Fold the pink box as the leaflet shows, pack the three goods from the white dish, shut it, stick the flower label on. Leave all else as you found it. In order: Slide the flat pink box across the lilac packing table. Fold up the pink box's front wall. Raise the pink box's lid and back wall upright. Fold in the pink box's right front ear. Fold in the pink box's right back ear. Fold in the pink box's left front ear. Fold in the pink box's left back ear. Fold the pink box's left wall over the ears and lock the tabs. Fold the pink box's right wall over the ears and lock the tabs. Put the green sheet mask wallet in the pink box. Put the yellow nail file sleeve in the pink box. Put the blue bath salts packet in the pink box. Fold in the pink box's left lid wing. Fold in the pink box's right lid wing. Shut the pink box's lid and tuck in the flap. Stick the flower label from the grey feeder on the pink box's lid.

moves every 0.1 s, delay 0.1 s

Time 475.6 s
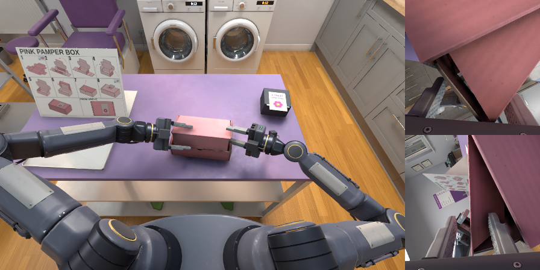C555 R523642350411516543499593463040e626643266 L489645348593535510511447584068e380588298 E500555

R525482482 L492513494491500502500
R526474476e504494467 L492512496491500501503
R530476473 L495512497493500501500
R532481473 L499512497495500501500
R521489482 L500511498497500501500
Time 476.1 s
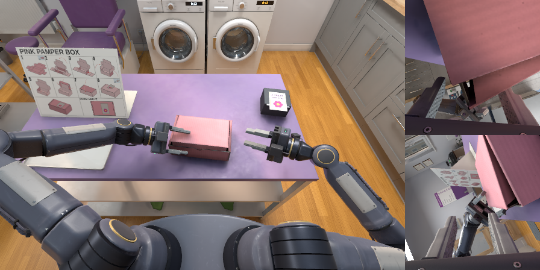C555 R538632339411516543499593463040e628641248 L486651346592539505512460591068e382587299 E500555

R506496493500499501500 L500510499e498510503
Le499507502
hold
L499501499
hold
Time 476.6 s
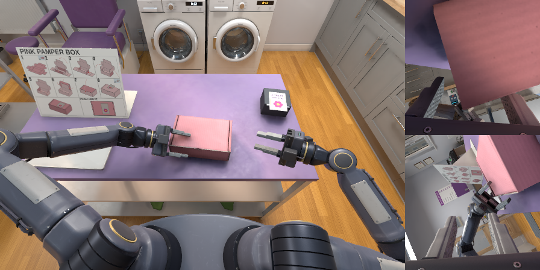C555 R543629335411516542499593463040e627641242 L486655345592539504512462592071e381590301 E500555

hold
R523503514503511497496 L500493499
R546507528506521495500e497497477 L499484501499499501460
R553508532507523494500e496500481 L499472506499499503460
R551510534507521494500e497502490 L498466513498499506460
R547512537506519495500e499502500 L498470518495498511500
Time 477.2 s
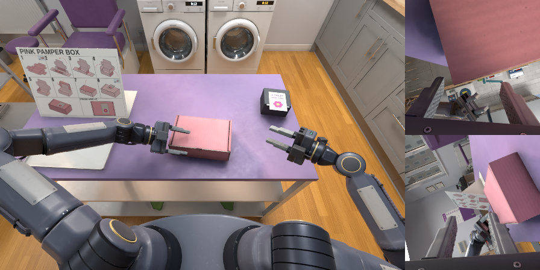C555 R558632344424517562496595470039e626641235 L485649347591541504512463592071e383583299 E500555

R543514539505517496500e500504508 L499478521493497516460
R539515539504514497500e501505515 L500485522492497520460
R538516540504513497500e501506519 L499487524492496523467
R537516540503513496500e500508521 L498489525491495524500
R534514537503512496500e499508522 L498488524491495524500
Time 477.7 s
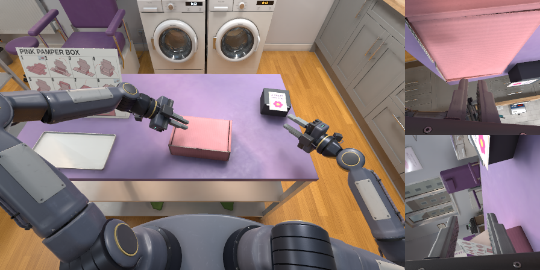C555 R582640365447515583496598480036e626644240 L485638358574568502516480597004e403559301 E500555

R520509523502508498500e500504514 L498488524491496524500
R507503507e501499504 L498489522492496523500
L498493512495497514500
L499497503
hold
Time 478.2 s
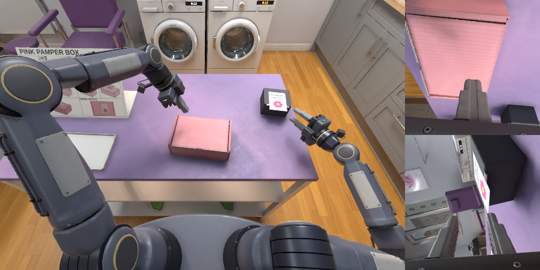C555 R592644375457514589497598483036e625646246 L484633370542590494513500599000e424553308 E500555

hold
hold
hold
R498498499
hold
hold
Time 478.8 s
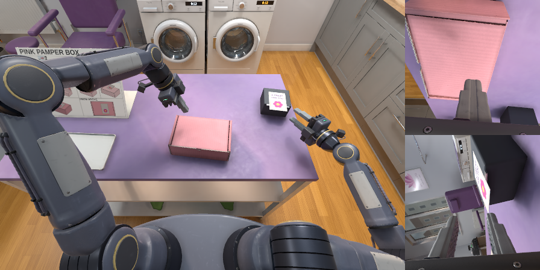C555 R591644375457514589497598483036e626645246 L484633370542591494513500599000e424553308 E500555

R499499500
hold
hold
R495509509
R490518518
R488520522
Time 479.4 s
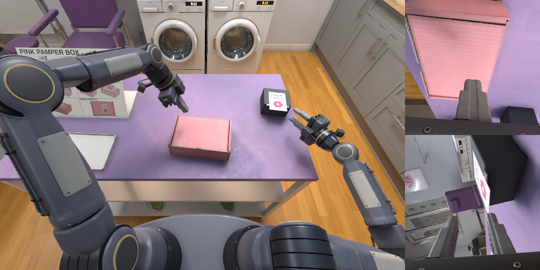C555 R591645377457514589497598483036e626646248 L484633370542591494513500599000e424553308 E500555

R490515520
R491509517 L499499499
R492504515
R492502515
R492501514
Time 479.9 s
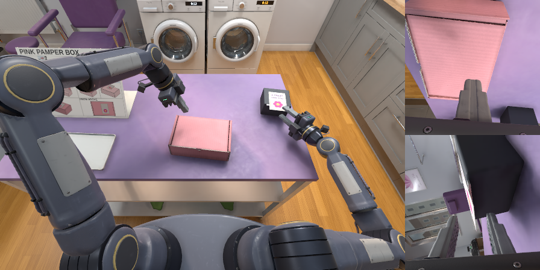C555 R586653388457514589497598483036e624650258 L484633370542591494513500599000e424553308 E500555

R494500508
hold
hold
R500499498500500500464
hold
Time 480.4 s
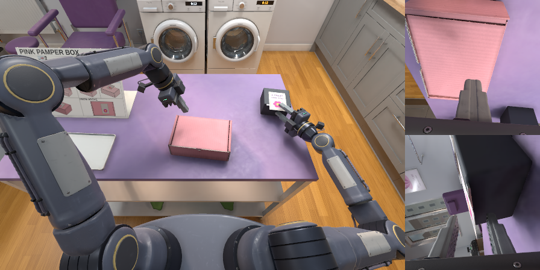C555 R584653392457514589497598483036e624649263 L484633370542591494513500599000e424553308 E500555

hold
hold
hold
hold
hold
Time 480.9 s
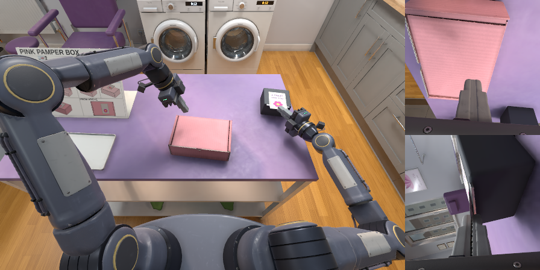C555 R584653392457514589497599483000e624649263 L484633370542590494513500599000e424553308 E500555

hold
R498498491e502499493
R496493482e506491486
R496483477e511479483
R497475481e512472488
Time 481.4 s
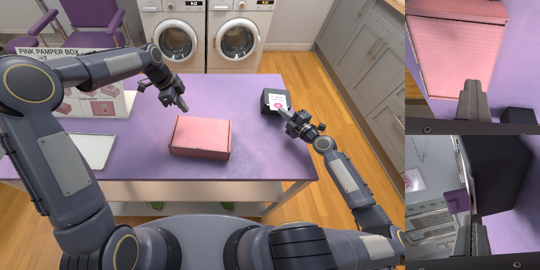C555 R583651387457514589497599483000e624648259 L484633370542591494513500599000e424553308 E500555

R494471486e513465492
R489469487e513457496
R480473486e513444499
R468480483501499500500
R457488481e502413518
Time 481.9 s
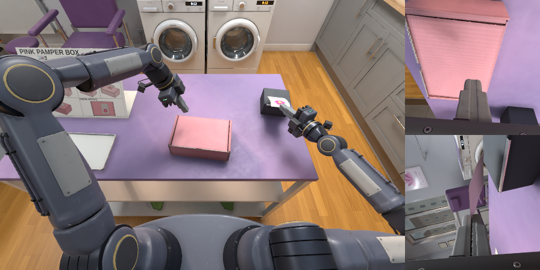C555 R576637380457514589497598483000e632626255 L484633370542591494513500599000e424553308 E500555

R450494479500499500500
R450497480
R449496480
R450496480
R448497479501499500500
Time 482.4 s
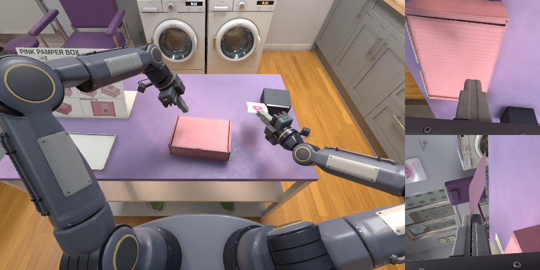C555 R550634369456514589497598483000e627588270 L484633370542591494513500599000e424553308 E500555

R448497479
R450498479500499500500
R454499481
R455500482
R457501483500499500500
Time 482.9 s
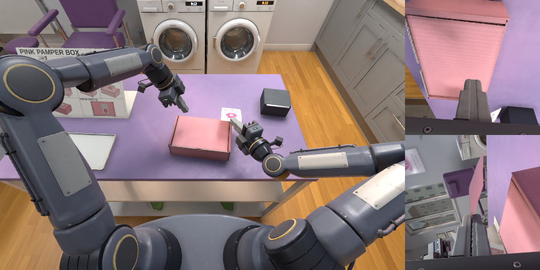C555 R524634359455514588497599483000e617584293 L484633370542591494513500599000e425553308 E500555

R458502483
R461502484
R463502484
R478501490
R492500496
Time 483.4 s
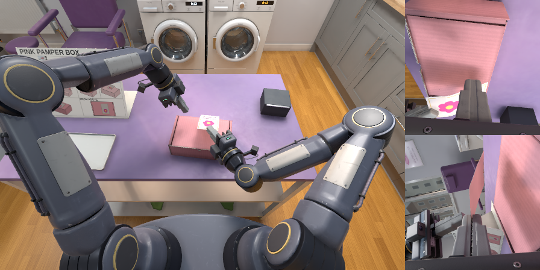C555 R503635351454514588498598483000e600593317 L484633370542590494513500599000e425553308 E500555

hold
hold
hold
hold
R499508500 L512505501
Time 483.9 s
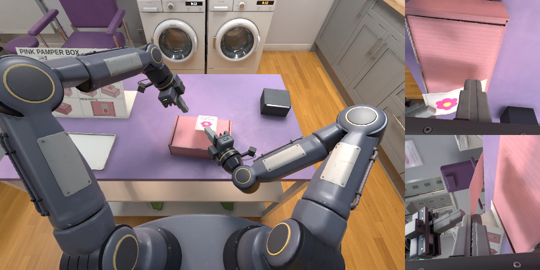C555 R503635351454514588497598483000e597594319 L484633370542590494513500599000e425553308 E500555

R499517501500499500500 L524510502
R500519501 L528512502
R500517498 L528512502
R499515496 L526514501
R499515495 L525516501
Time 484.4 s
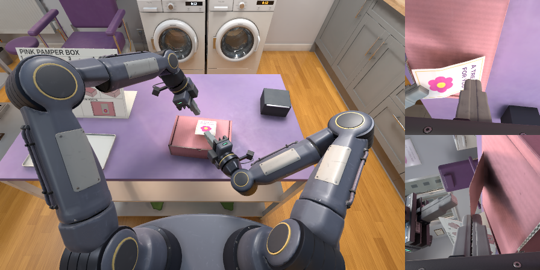C555 R502644351454514587497598483000e597601321 L496639371542590494513500599000e431555313 E500555

R499512495 L523517499
R499509495 L522519498e512512512
R499505496 L513520498e507512510
L504519499e503510508
L500516498e501508506
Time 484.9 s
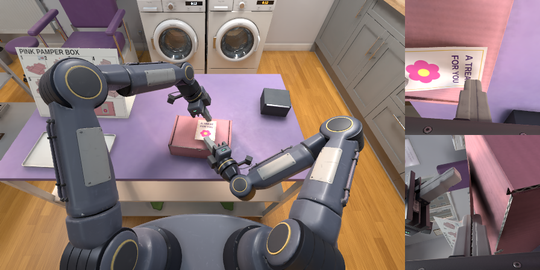C555 R502649349454514587497598483000e596608322 L506649371542591494513500599000e438560319 E500555

L500511499e501506505
L500505499e501503503
Le501502502
hold
L499503499500500501500
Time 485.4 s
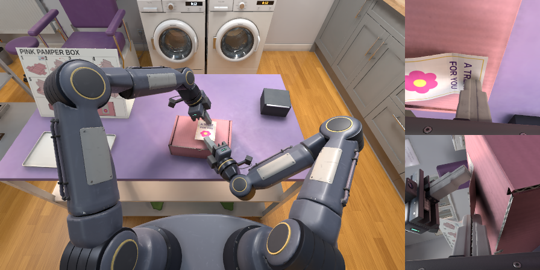C555 R502649350454514588498598483000e596608322 L507652371542590494513500599000e438562321 E500555

hold
hold
R500498499
R500496500500500500514
hold
